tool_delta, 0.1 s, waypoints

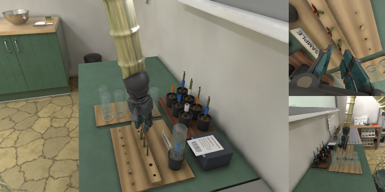R 3 544 618, 12 98 19, -85 0 53, 30. Base. Camera 644, 1 55 83, 100 -1 0

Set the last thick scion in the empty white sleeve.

R505500524500500500500 B500500500
